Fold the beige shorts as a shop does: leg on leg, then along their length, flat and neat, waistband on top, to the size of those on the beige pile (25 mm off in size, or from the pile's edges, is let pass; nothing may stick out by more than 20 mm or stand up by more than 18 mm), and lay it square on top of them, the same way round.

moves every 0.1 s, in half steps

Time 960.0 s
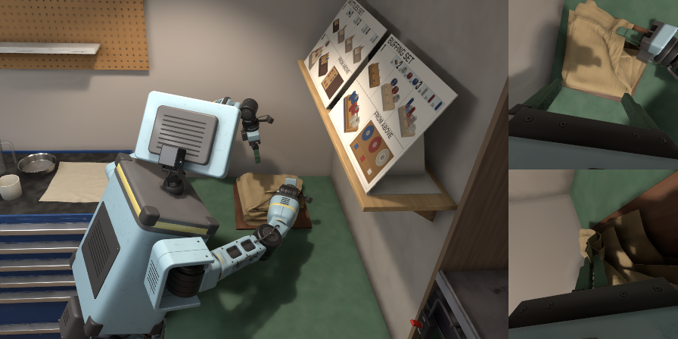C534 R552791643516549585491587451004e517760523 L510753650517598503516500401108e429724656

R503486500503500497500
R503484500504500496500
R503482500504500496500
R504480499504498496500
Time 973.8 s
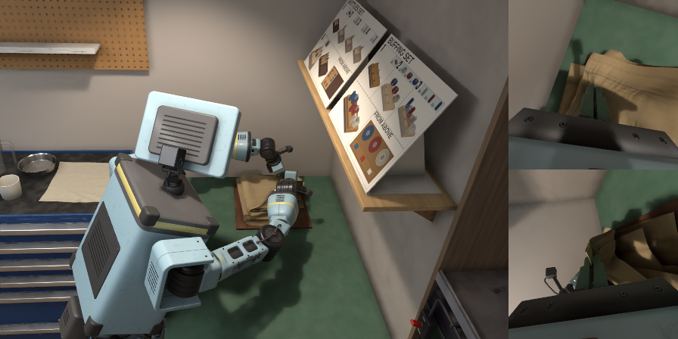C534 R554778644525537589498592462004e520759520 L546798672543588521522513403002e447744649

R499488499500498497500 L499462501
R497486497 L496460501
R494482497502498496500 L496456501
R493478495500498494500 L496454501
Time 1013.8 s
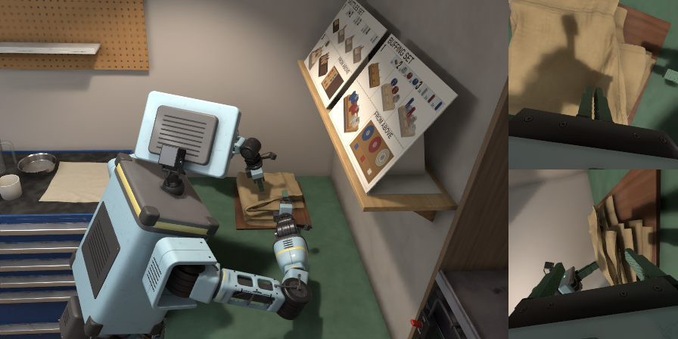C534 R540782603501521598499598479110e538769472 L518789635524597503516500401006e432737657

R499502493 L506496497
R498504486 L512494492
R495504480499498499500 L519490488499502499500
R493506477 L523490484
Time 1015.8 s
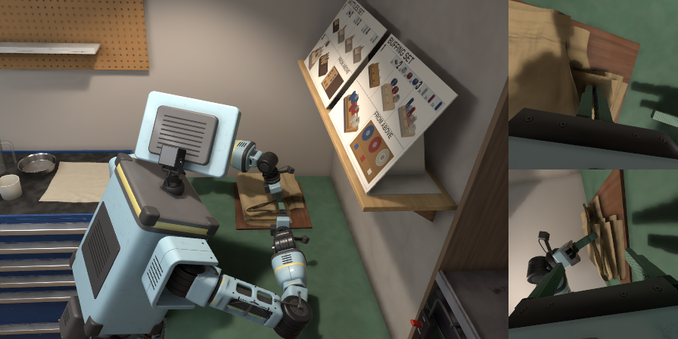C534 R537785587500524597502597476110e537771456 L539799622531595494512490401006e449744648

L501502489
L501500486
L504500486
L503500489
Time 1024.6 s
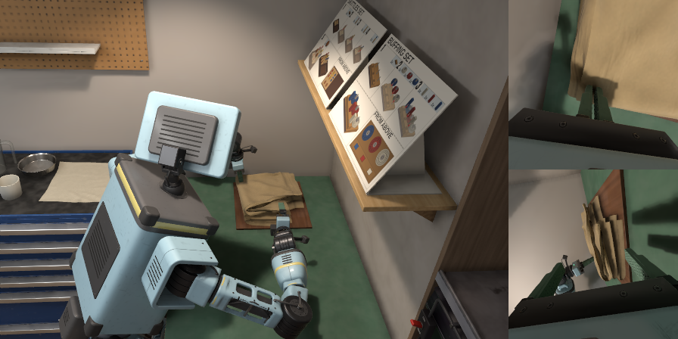C534 R537785587500524597502597476110e537771456 L495799665517598506516503401006e409741661

L500508500
hold
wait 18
L500496500e500490500
L500482500
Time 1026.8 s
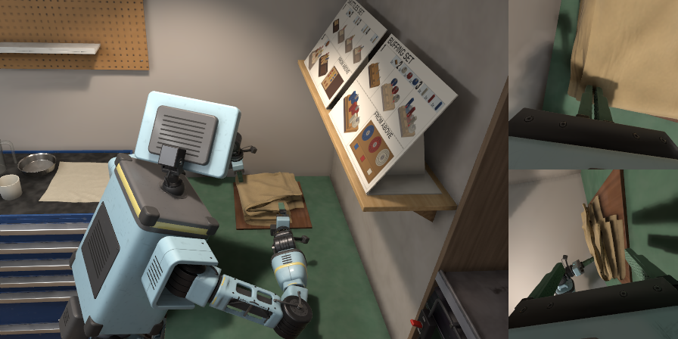C534 R537785587500524597502597476110e537771456 L494798665517598506516503401006e409740661

L503472497
L504466496
L506460495
L507460493
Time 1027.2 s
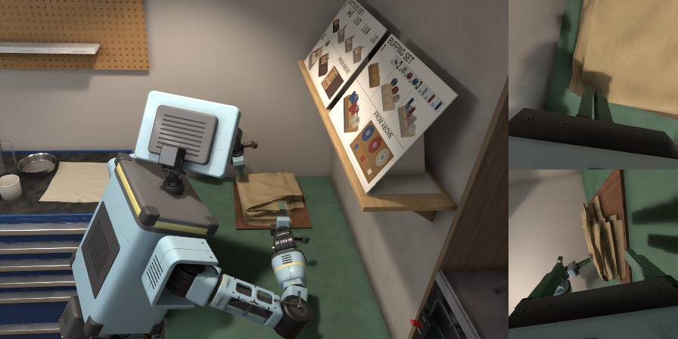C534 R537785587500524597502597476110e537771456 L495791665517598506516503401006e410738661

L509464489499500499500
L511466488
L512470486499500499500
L511476488499500499500
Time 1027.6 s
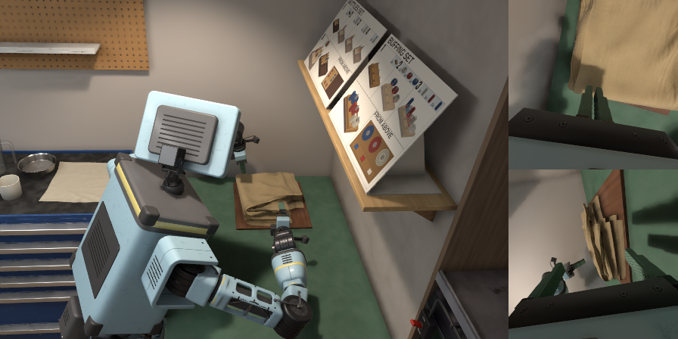C534 R537785587500524597502597476110e537771456 L498784662518598505516502401006e412736661

hold
L501496499
hold
hold
L501502483
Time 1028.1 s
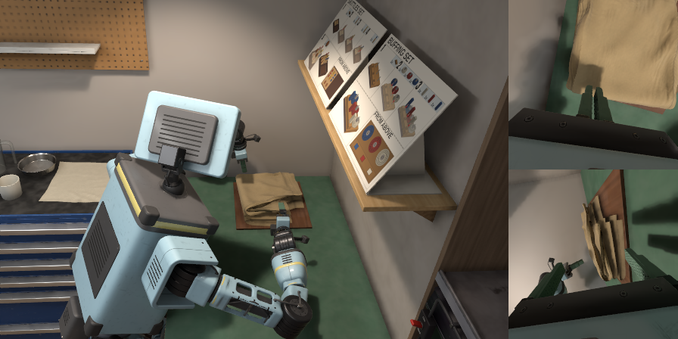C534 R537785587500524597502597476110e537771456 L498782661518598505516502401006e412735661

L499504466
L498508453497500500500
L498512445e507496499
L498518445
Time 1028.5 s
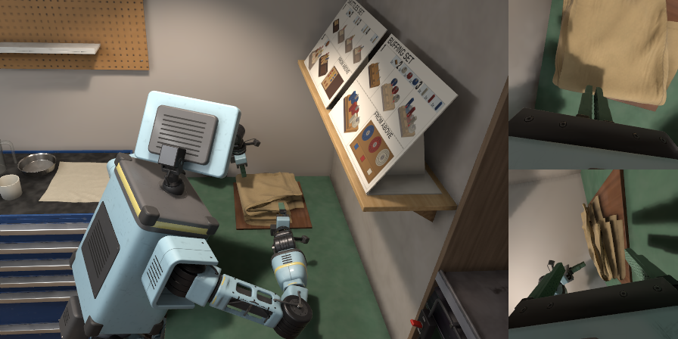C534 R537785587500524597502597476110e537771456 L498784652518598504516501401006e413735661

L500522449499500501500
L498530459
L500532470499502501500
L499536482
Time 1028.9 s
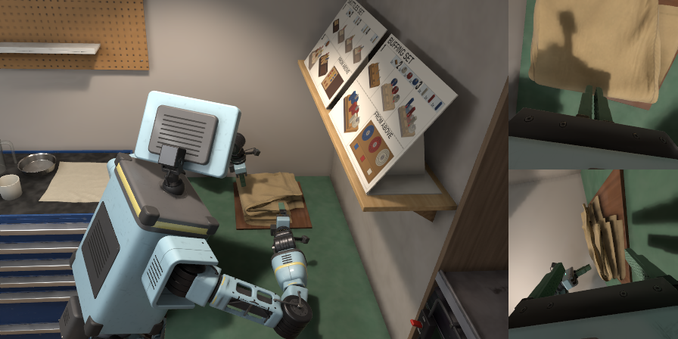C534 R537785587500524597502597476110e537771456 L498790643517598503516501401006e415737661

L501538489
L500538494
L500532497499500499500
L500524500
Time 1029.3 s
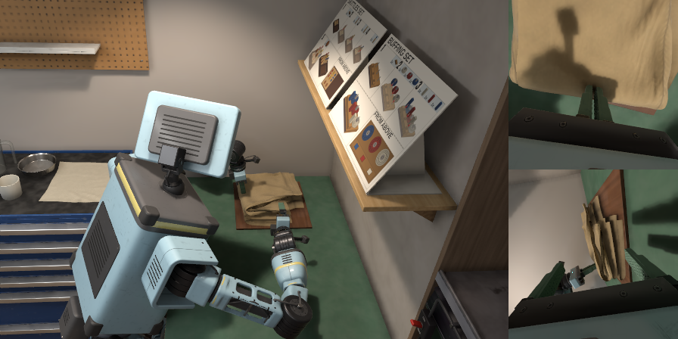C534 R537785587500524597502597476110e537771456 L498797641518598503516500401006e415740661

L500516500
L500508500
L500504500
hold
hold
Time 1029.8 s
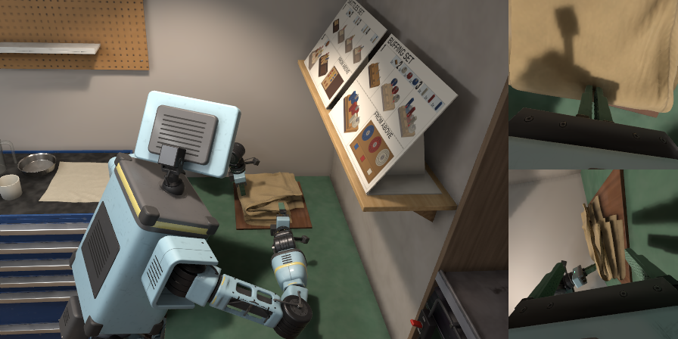C534 R537785587500524597502597476110e537771456 L498799641518598503516500401006e415741661

hold
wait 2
L500490500
L499476499
L502466496
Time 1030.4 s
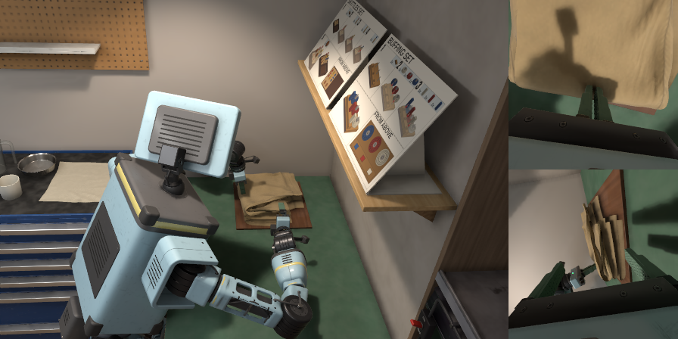C534 R537785587500524597502597476110e537771456 L498796641518598503516500401006e415740661

L502462493e503482500
Re504492502 L502466487e507480499
L504474480
L507480466
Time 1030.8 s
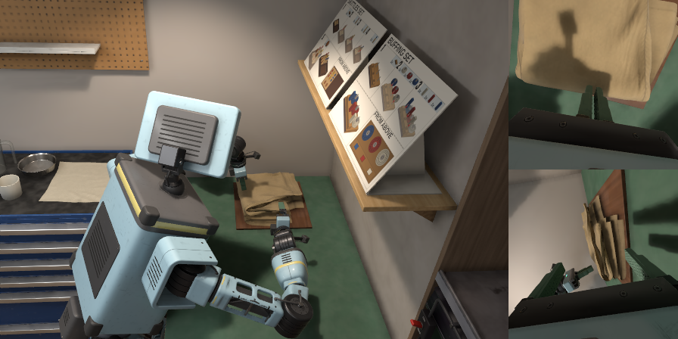C534 R537785587500524597502597476110e537769456 L499789637518598503516500401006e416737661

L508488452
L511490444
L513496440
L511504441
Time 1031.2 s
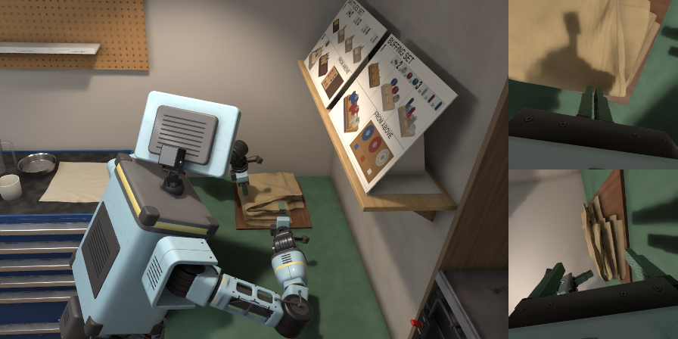C534 R537785587500524597502597476110e537770456 L501788625518598503516500401006e423736659

L510510442e539498489
L508514455e532500490
L506518471e523504493
L504526483e514510495
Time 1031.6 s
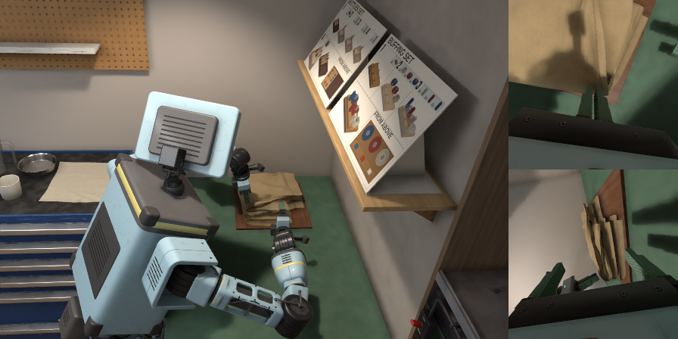C534 R537785587500524597502597476110e537770456 L503791617517598503516500401006e429736657

L502532490e504512499
L502532496
L500530497
L501524499
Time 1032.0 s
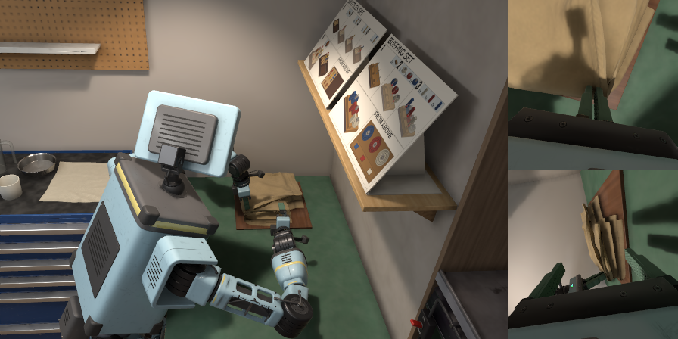C534 R537785587500524597502597476110e537769456 L503798615518598503516500401006e430739657

L500516500
hold
hold
hold
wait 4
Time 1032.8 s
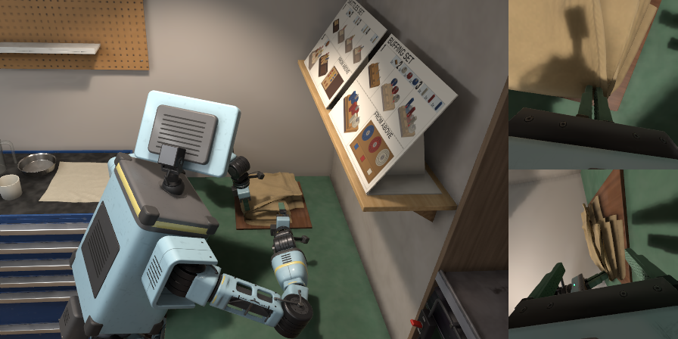C534 R537785587500524597502597476110e537769456 L503799615518598503516500401006e430740657

L501488501
L501474501
L503464500
L506462500
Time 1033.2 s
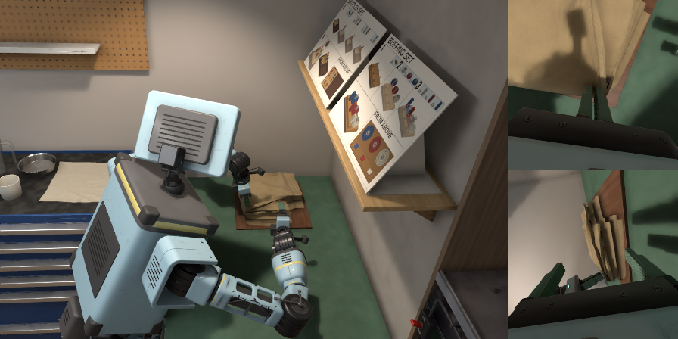C534 R537785587500524597502597476110e537769456 L503794615518598503516500401006e430738657

L514466504
L524470508
L539480513
L552492518
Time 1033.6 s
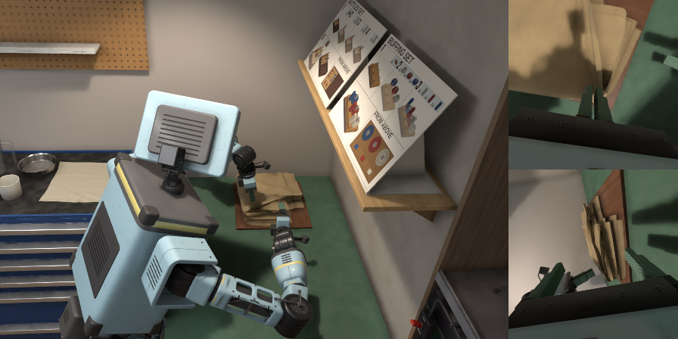C534 R537785587500524597502597476110e537769456 L510788618518598503516500401006e434736656

L549508515e533498486
L540520512
L524528508
L510532502
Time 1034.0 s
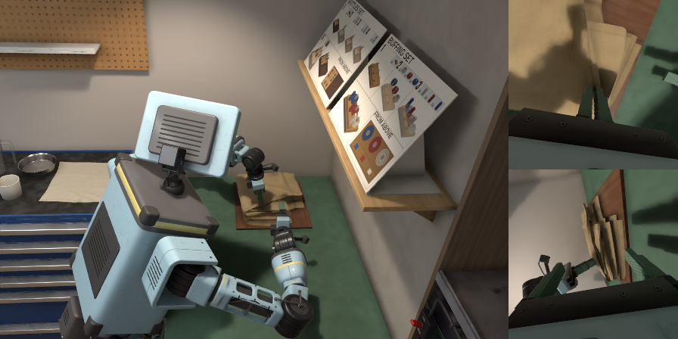C534 R537785587500524597502597476110e537769456 L517793620517598503516500401006e439737653

L503534500
L501532501
L501524501
L500518500
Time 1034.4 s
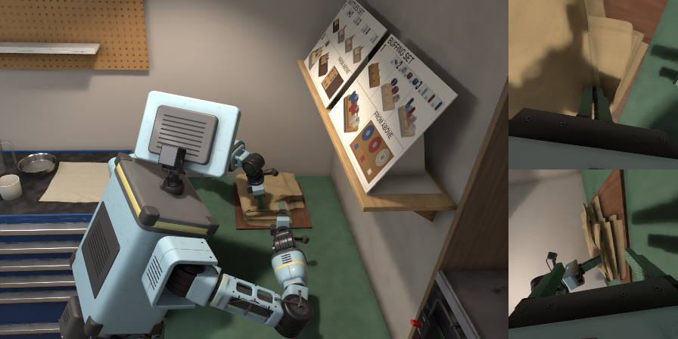C534 R537785587500524597502597476110e537769456 L517799620518598503516500401006e440740653

hold
hold
hold
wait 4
L500490500
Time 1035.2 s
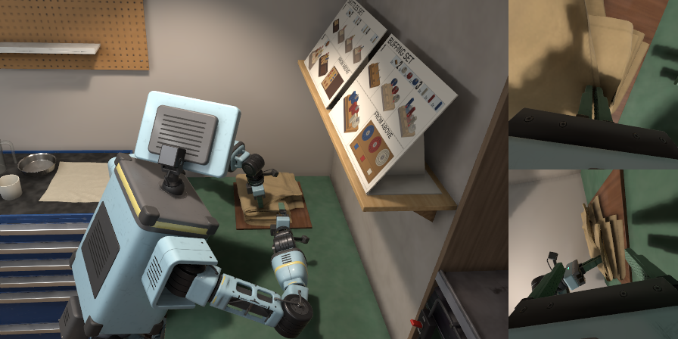C534 R537785587500524597502597476110e537769456 L517799620518598503516500401006e440741653

L501474501
L503462503
L507458505
L518464511e513478494
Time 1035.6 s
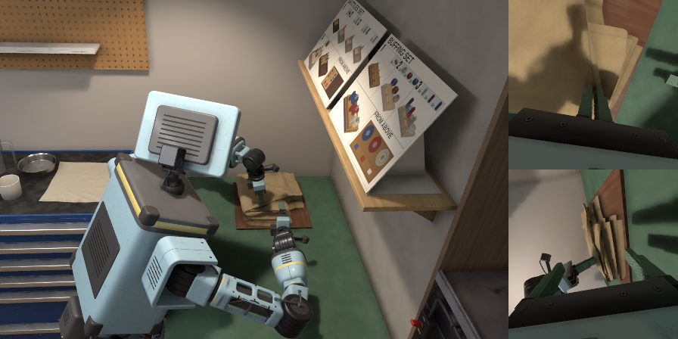C534 R537785587500524597502597476110e537769456 L518792621518598503516500401006e440738653

L529472517
L544484525
L552492531
L551508529
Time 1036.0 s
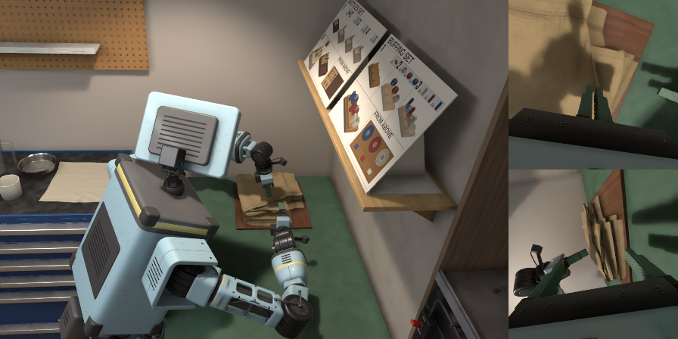C534 R537785587500524597502597476110e537770456 L527788626518598502516500401006e445736650

L543518526
L528528515
L512534508
L504538502e503510497
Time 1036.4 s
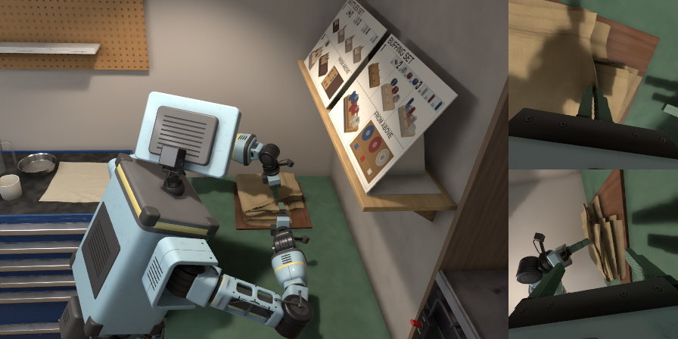C534 R537785587500524597502597476110e537770456 L533794629518598502516500401006e450739647

L503534500
L501524499
L499520501
L499510501
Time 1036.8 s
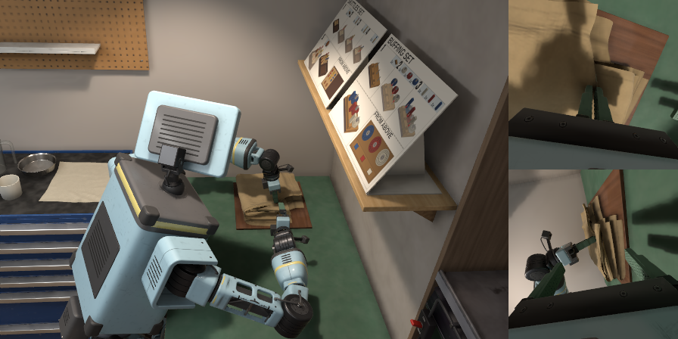C534 R537785587500524597502597476110e537769456 L534799629518598503516500401006e450741647

hold
hold
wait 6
L500490503
L500474503
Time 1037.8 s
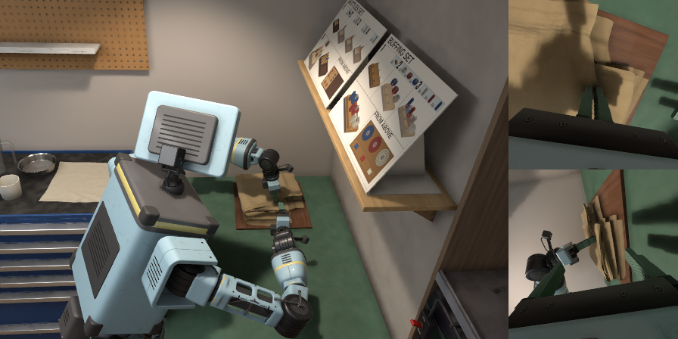C534 R537785587500524597502597476110e537769456 L533798630518598503516500401006e450740647

L500460506
L501454510
L502460517
L504470529503500500500
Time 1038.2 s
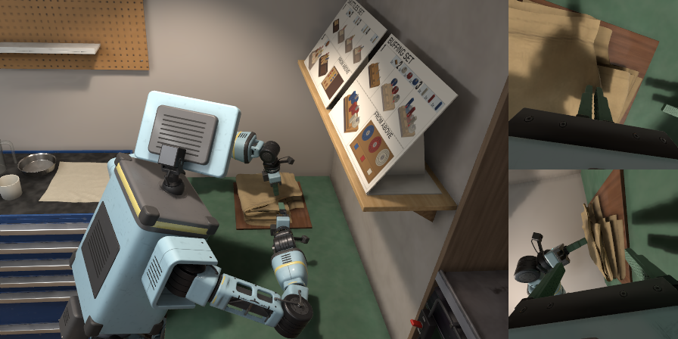C534 R537785587500524597502597476110e537769456 L534789632518598502516500401006e449737647

L505480547504498499500
L507482564506498497500
L506486575506500497500
L506488581507500496500e496490504
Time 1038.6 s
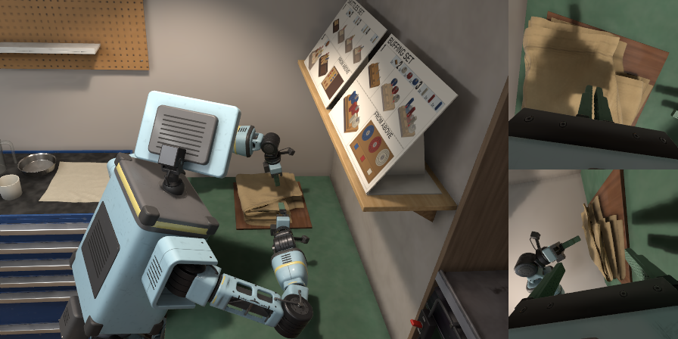C534 R537785587500524597502597476110e537769456 L535786645519598506516503401006e448736648

L508494577507498496500e499490501
L509498570509498498500
L512502564509498498500
L513504559507498496500
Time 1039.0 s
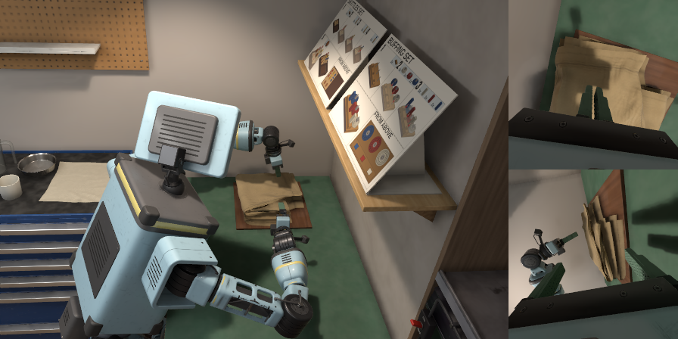C534 R537785587500524597502597476110e537769456 L537785660521597512518508402006e449735648

L512504552507498496500
L510506547506498497500
L508506539506498497500
L507506531
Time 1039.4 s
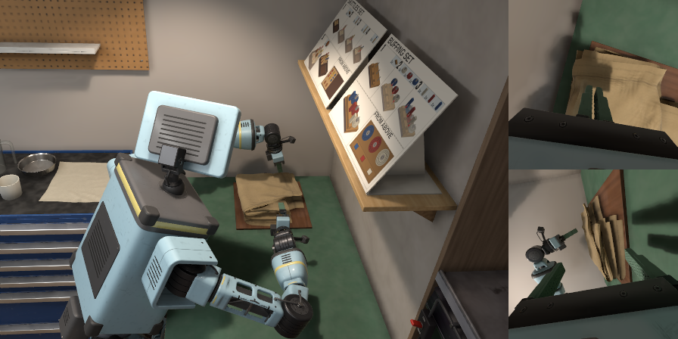C534 R537785587500524597502597476110e537769456 L539786671523596516519512403006e451736646

L505504517504500499500
hold
hold
L500498500
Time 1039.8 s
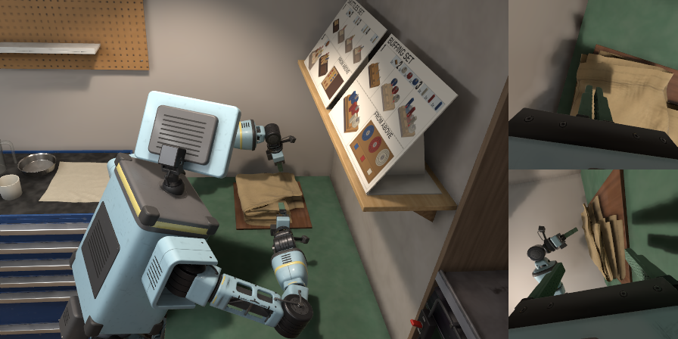C534 R537785587500524597502597476110e537769456 L540787673524595518519514403006e452736646

hold
L500504506505498506500
L499508514512496511500
L501512518516496512500
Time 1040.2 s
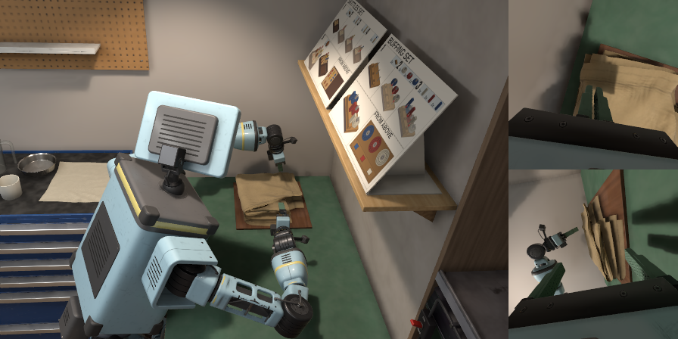C534 R537785587500524597502597476110e537769456 L539788675518595524520520404006e454736644

L499516517518496514500
L498520513512496511500
L500524508507498505500
L501526504
